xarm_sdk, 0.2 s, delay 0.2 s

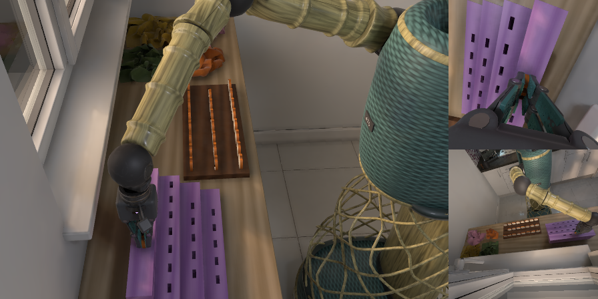R 788 233 152, 0 -1 -100, 100 -3 0, 7. Camera 669 877 1026, -7 -72 -69, -100 9 1
arm.set_servo_cartesian([788.5, 232.7, 152.0, 180.0, 0.5, 88.4])
arm.set_gripper_position(55)

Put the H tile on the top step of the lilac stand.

arm.set_servo_cartesian([788.7, 232.7, 152.7, 179.9, 0.4, 88.4])
arm.set_gripper_position(163)
